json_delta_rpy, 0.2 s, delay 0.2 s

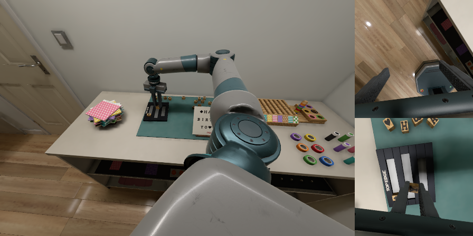R 561 -499 77, 0 0 -100, -95 -32 0, 23. L 579 218 262, 0 0 -100, 0 -100 0, 128. Base. Head -55 46. Camera 102 -67 591, 40 -57 -72, -82 -57 0

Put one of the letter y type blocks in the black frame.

{"right": {"position": {"x": 6.1, "y": 7.9, "z": -4.9}, "rotation": {"roll": 0.2, "pitch": 0.4, "yaw": 2.6}, "grip": 0.13}}
